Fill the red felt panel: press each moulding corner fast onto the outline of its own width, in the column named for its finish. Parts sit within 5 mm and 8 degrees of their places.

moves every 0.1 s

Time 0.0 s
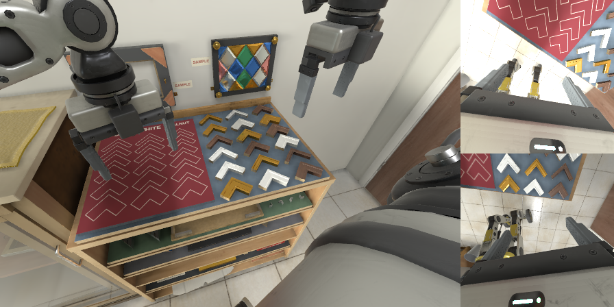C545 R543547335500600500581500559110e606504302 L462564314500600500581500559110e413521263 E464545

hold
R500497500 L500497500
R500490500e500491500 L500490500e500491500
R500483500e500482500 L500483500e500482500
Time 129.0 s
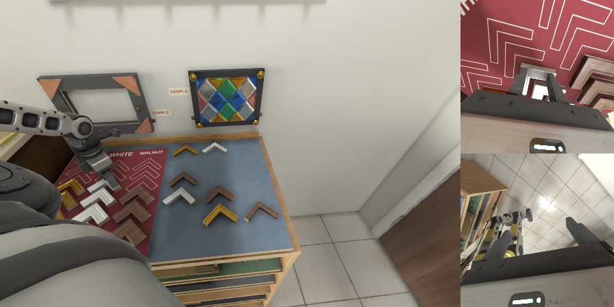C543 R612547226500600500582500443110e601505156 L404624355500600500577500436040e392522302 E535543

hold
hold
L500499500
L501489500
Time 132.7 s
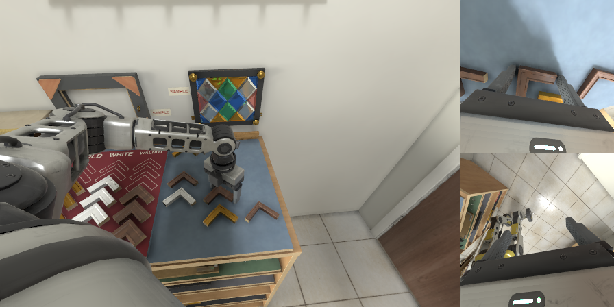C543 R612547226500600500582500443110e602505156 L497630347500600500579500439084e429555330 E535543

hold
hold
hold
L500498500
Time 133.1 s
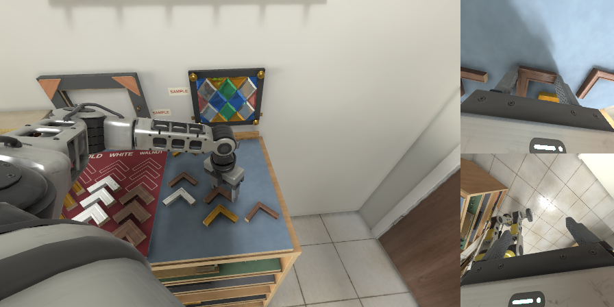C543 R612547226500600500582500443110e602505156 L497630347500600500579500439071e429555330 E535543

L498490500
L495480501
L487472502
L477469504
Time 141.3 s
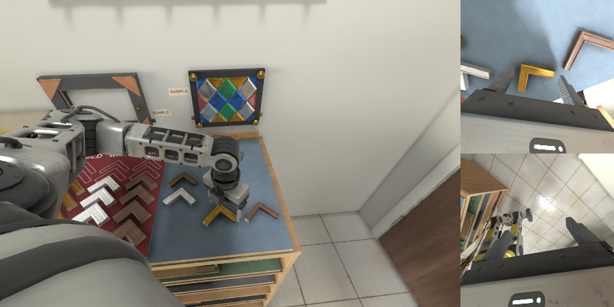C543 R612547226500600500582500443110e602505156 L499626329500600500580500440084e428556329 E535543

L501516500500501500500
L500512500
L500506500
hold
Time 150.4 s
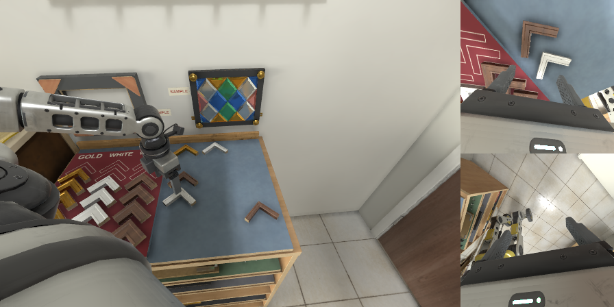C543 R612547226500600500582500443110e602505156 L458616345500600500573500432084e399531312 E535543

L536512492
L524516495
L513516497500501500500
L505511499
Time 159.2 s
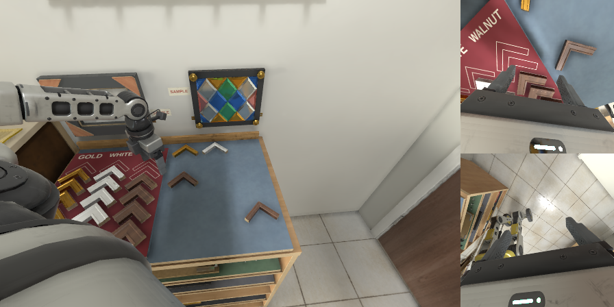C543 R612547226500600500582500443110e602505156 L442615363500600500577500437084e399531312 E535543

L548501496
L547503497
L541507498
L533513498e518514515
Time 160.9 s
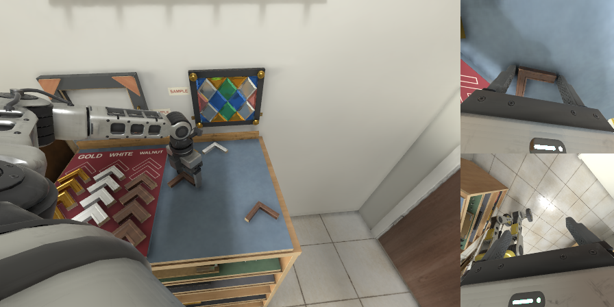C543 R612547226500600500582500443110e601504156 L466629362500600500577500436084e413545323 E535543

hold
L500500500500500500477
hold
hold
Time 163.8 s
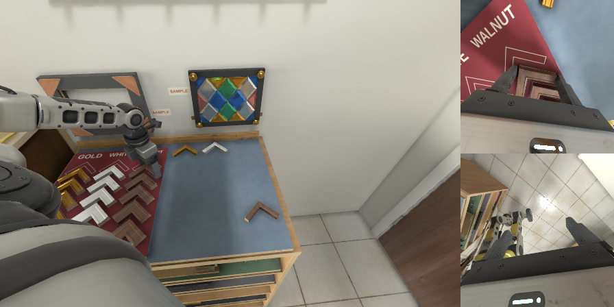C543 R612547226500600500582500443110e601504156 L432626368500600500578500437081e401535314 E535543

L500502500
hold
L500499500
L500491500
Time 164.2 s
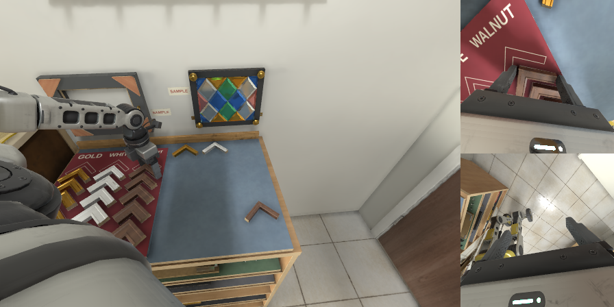C543 R612547226500600500582500443110e601504156 L432626368500600500578500437081e401535314 E535543

L500485500
L500488500
L500494500
hold
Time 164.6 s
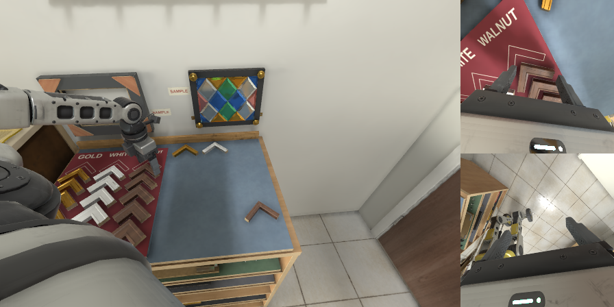C543 R612547226500600500582500443110e601504156 L432622368500600500578500437081e400533313 E535543

hold
L500500500500501500460
hold
L500501500500500500500
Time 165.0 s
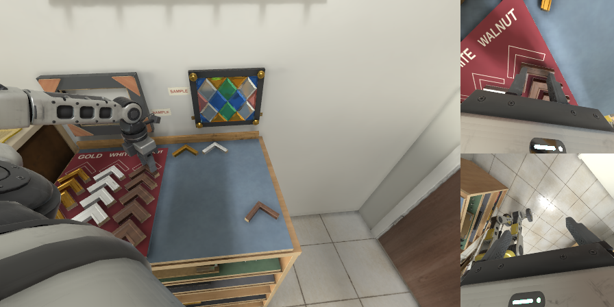C543 R612547226500600500582500443110e601504156 L432622369500600500577500436041e400533313 E535543

hold
hold
L500503500
L500506500
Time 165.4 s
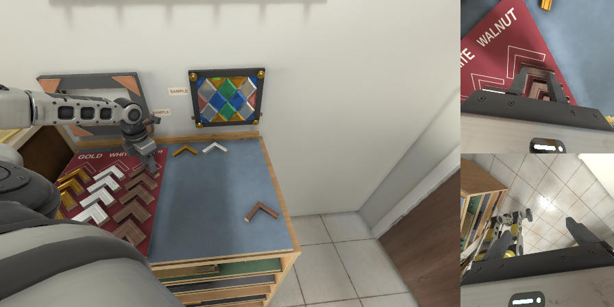C543 R612547226500600500582500443110e601504156 L432623369500600500577500437041e400533313 E535543

L499506500
hold
L500501500
hold
L500501500
L500502500
hold
L500503500
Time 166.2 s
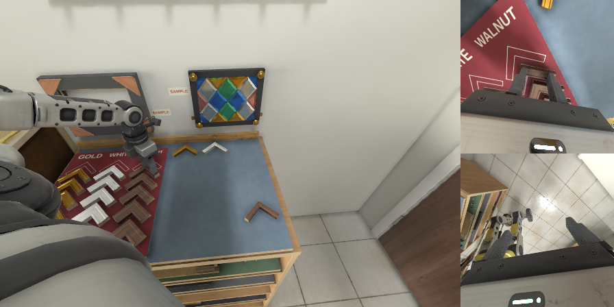C543 R612547226500600500582500443110e601504156 L432624369500600500577500437041e401534314 E535543

L500506500
L500510500
hold
hold
hold
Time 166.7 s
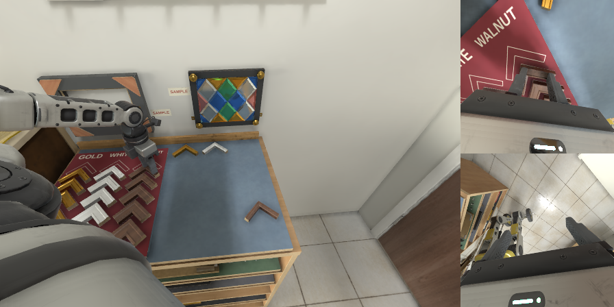C543 R612548226500600500582500443110e601505156 L432624369500600501577500437041e401534315 E535543

L500499500
L500489500
L504482504
L509480508501500499500
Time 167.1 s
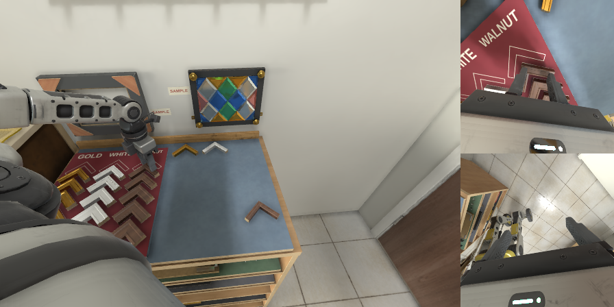C543 R612547226500600500582500443110e601504156 L433620369500600500577500437041e400533313 E535543

L517485516503500498500
L524490524504500496540
L530495530505500496540
L534498534506500495540e520514518
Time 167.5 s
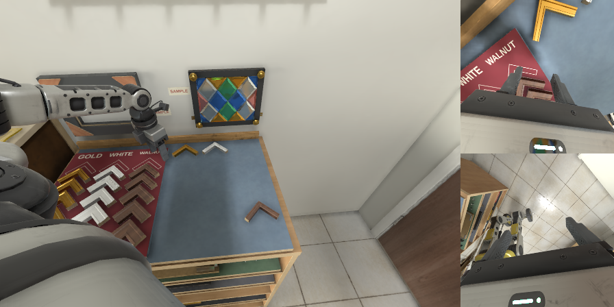C543 R612547226500600500582500443110e601504156 L443615379505600506577500437074e404537318 E535543

L536500535507499495511e523513519
L535502535507499495500e525512519
L530507530505500496500e525514516
L524511524504500497500
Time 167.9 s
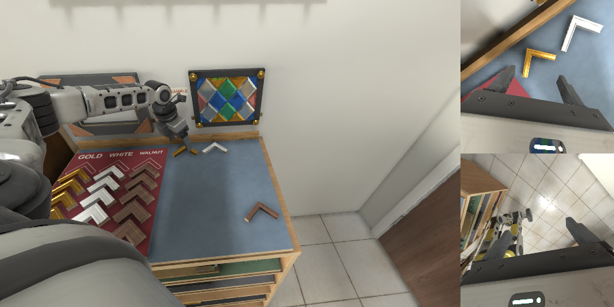C543 R612547226500600500582500443110e601505156 L456616392511598514578500437085e415543326 E535543

L515515515503500498500
L508514508
L503510503501500499500
L501506501
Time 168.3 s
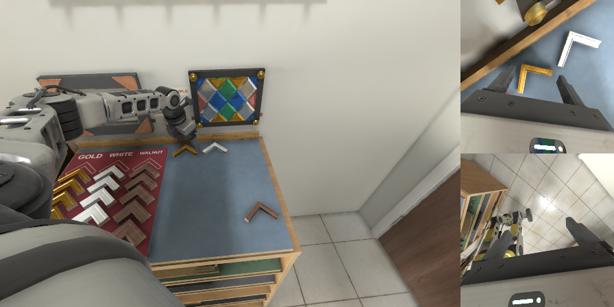C543 R612547226500600500582500443110e601505156 L462622398514598517578500437085e421547328 E535543

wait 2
L500500500
hold
L500502500
L500508500
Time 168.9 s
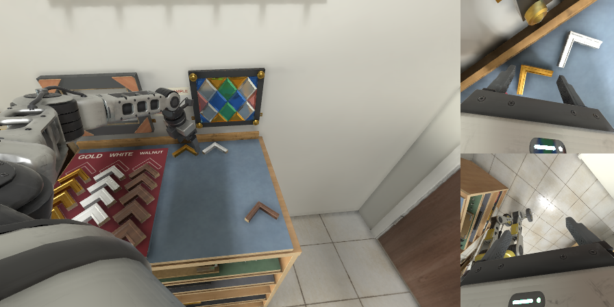C543 R612547226500600500582500443110e601505156 L462623398514597517578500437085e421547328 E535543

L500515500500499500500
L499516500
L500512500
hold
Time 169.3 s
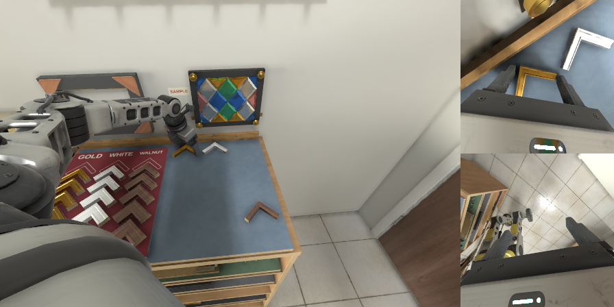C543 R612547226500600500582500443110e601505156 L462629398514597517578500438085e423550329 E535543

hold
L500500500500500501476
hold
hold
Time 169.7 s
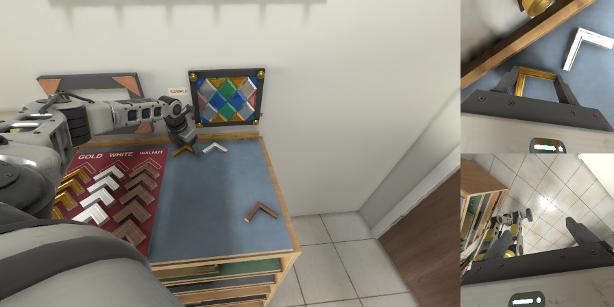C543 R612547226500600500582500443110e601505156 L462629398514598517578500438071e423550329 E535543

hold
L500499499
L498490499
L495479497
L488471493
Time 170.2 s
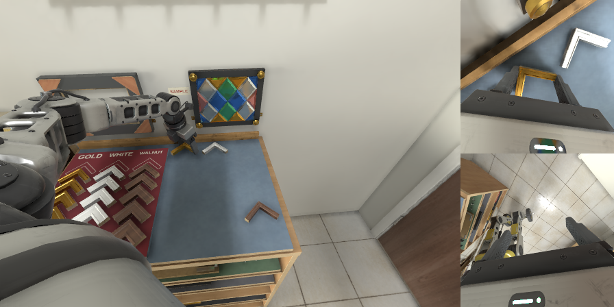C543 R612547226500600500582500443110e601505156 L461626398514598517578500438071e420548328 E535543

L479470487
L466478480
L456490475
L452497475500501499500
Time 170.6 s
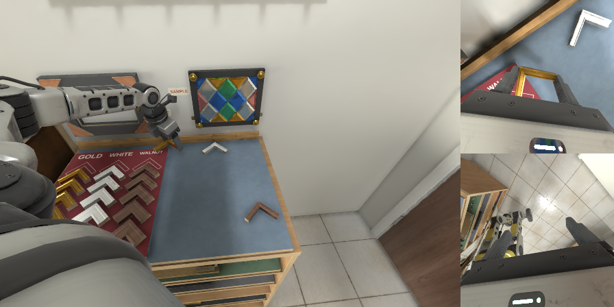C543 R612547226500600500582500443110e601505156 L447615389513597518578501438071e407539320 E535543

L451499476
L449500478
L448500481
L447500484
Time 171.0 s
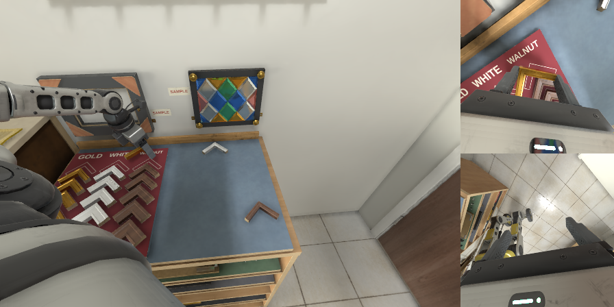C543 R612547226500600500582500443110e601505156 L428615381514597518578500437071e397528309 E535543

L446500487
L445500489
L445500491e494497491
L445500494
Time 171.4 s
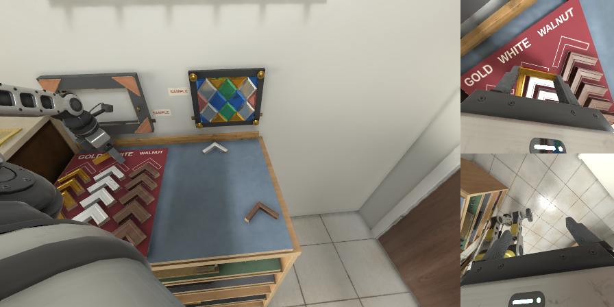C543 R612547226500600500582500443110e601505156 L401615374515597518578500437071e394523304 E535543

L447501495500501501500
L452504496
L460507498
L471510499
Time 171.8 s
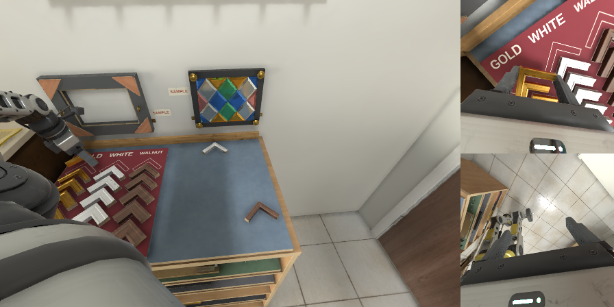C543 R612547226500600500582500443110e601505156 L380617373514597517577500437071e394526305 E535543

L482512500
L492510500
L497506500
hold
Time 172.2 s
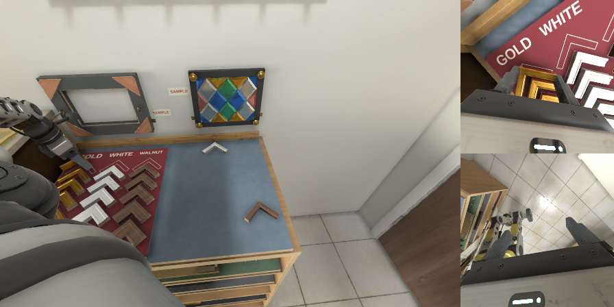C543 R612547226500600500582500443110e601505156 L375621373514597517577500437071e396530308 E535543

hold
hold
L501506500
L501512500500500499500
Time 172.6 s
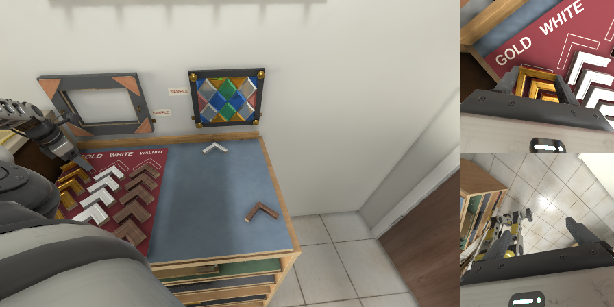C543 R612547226500600500582500443110e601505156 L375623373514597517577500437071e397531309 E535543

L501514500
L500510500500500500511
L500505500
L500502500
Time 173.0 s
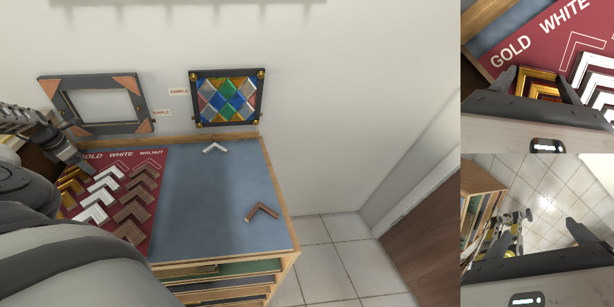C543 R612547226500600500582500443110e601505156 L375626373515597517577500437082e398534311 E535543

hold
L500499500
L501491501
L501485502
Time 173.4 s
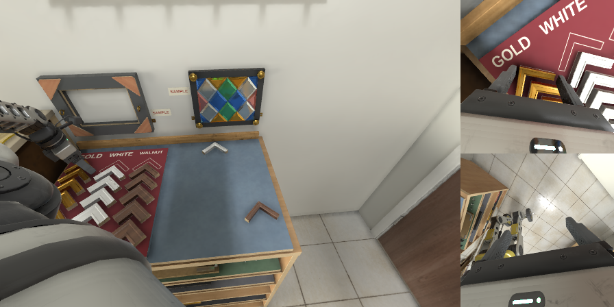C543 R612547226500600500582500443110e601505156 L375624373514597517577500436082e398533310 E535543

L500488502
L501495501
hold
L500499500
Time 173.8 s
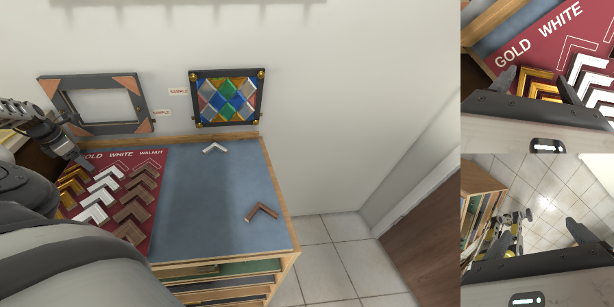C543 R612547226500600500582500443110e601505156 L376622373514597517577500436082e397531309 E535543

L500499500500500500460
L500500500500500500460
L500500500500500500476
hold
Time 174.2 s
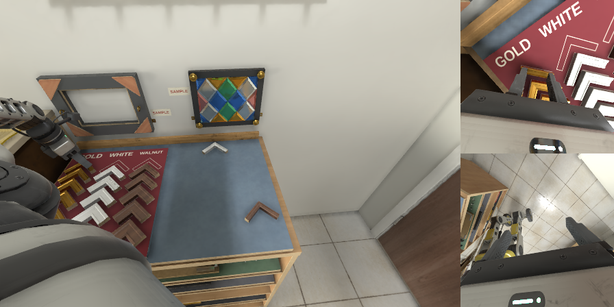C543 R612547226500600500582500443110e601505156 L376621373514597517577500436040e397531309 E535543

L500501500
L500504500
L500506500
L500505500
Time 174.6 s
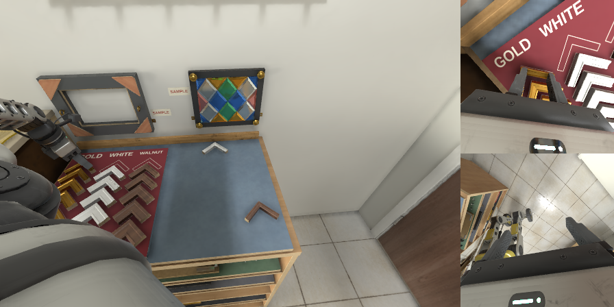C543 R612547226500600500582500443110e601505156 L375623373514597517577500436040e397532310 E535543

L500503499
L500502499
hold
L500501500
L500502500
hold
L500503500
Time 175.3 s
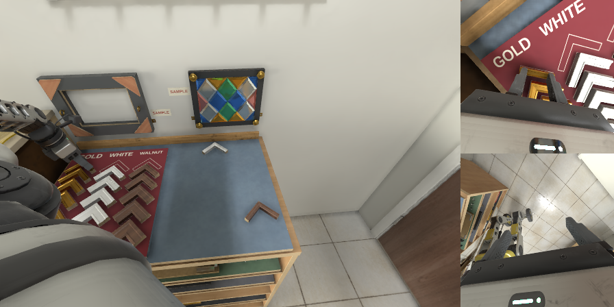C543 R612547226500600500582500443110e601505156 L375624373514597518577500437040e397532310 E535543

L500507500
L500511500
L500511500
hold
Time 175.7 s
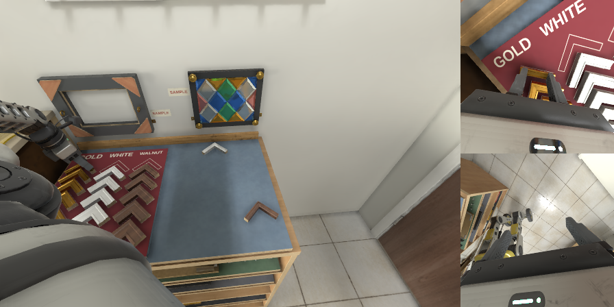C543 R612548226500600500582500443110e601505156 L375624374514597519577501437039e397533311 E535543

hold
L501500500
L502489500
L507481502
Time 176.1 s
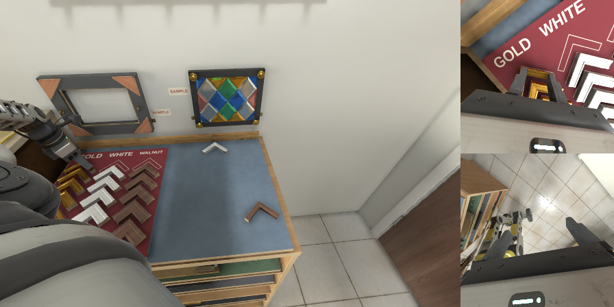C543 R612547226500600500582500443110e602505155 L376622373514597517577500436040e397531309 E535543

L514479502
L526485506500500499500
L537491509501500499540
L546496511501500499540
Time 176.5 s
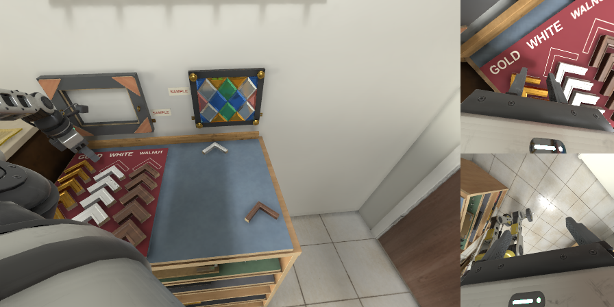C543 R612547226500600500582500443110e602505156 L386616376515597518577500436042e395526305 E535543

L551498512501500499539
L553500513
L553500513501501499500
L553500513501501498500
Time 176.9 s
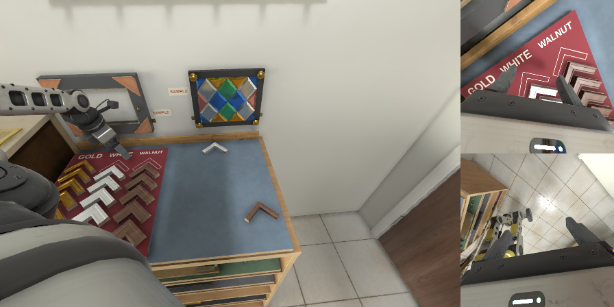C543 R612547226500600500582500443110e601505156 L409615381516597519577500436081e396527308 E535543

L553500513501500498500
L553501513501500499500
L553500513502500499500
L553500513
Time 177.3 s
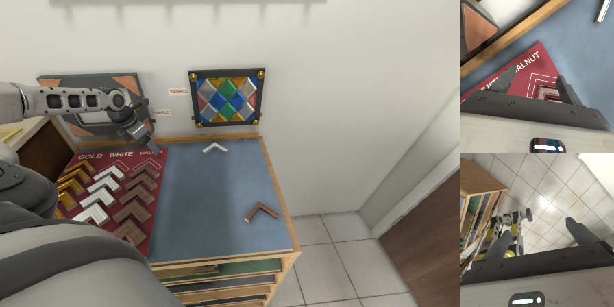C543 R612547226500600500582500443110e601505156 L432615387518596521577500436081e400533313 E535543

L553500513501500499500
L553500513501501499500
L552500512501501499500e523512519
L552500513502500498500
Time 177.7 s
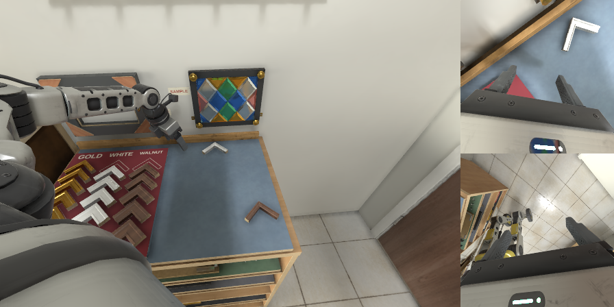C543 R612547226500600500582500443110e601505156 L456615393519596522576500435081e410540322 E535543

L552500513
L553501512
L552501512501501499500
L545506510
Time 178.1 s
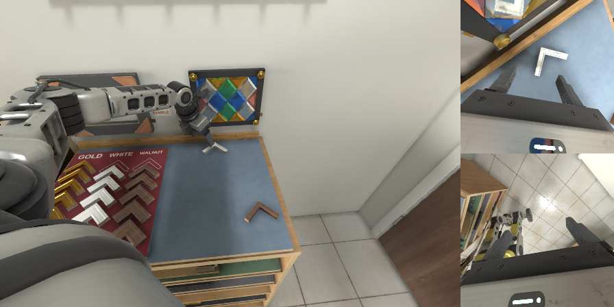C543 R612547226500600500582500443110e601505156 L479615398521595524576500435081e424545330 E535543

L536511509
L525514506501500500500
L514515503
L506511501
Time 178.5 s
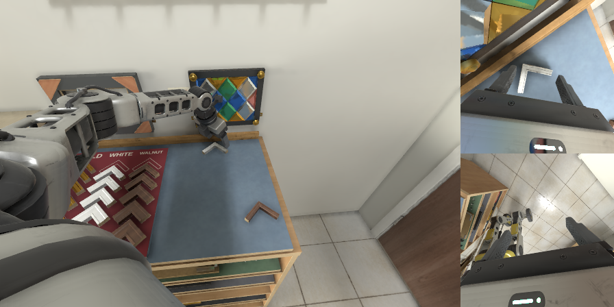C543 R612547226500600500582500443110e601505156 L491621401521595524576500435081e435550334 E535543

L501506501
L500502500
hold
L500500500
hold
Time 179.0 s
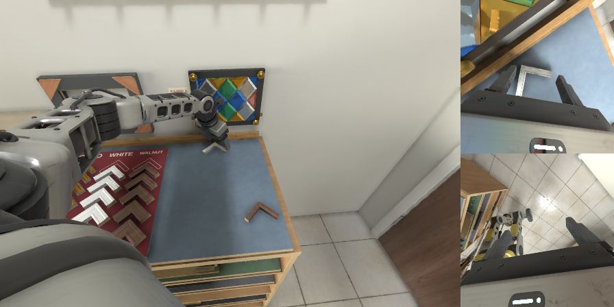C543 R612547226500600500582500443110e601505156 L491623401521595525576500435081e435551334 E535543

L500502500
L500508501
L500515501
L500516501
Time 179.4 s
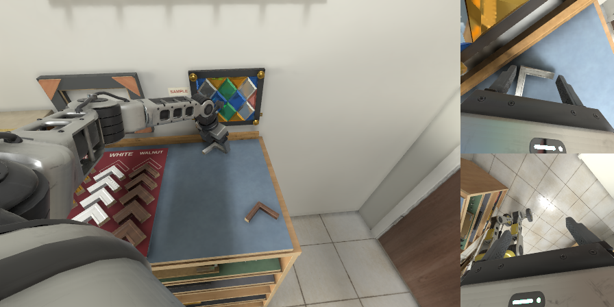C543 R612547226500600500582500443110e601505156 L491627401521595524576500435081e437552334 E535543

L500511500
L500505500500500499500
hold
hold
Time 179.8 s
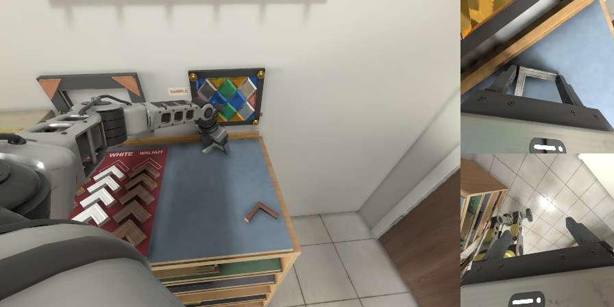C543 R612547226500600500582500443110e601505156 L491629402522594524576499435081e438554334 E535543

L500500500500500500480
hold
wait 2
L500499500
L499491499e495492501
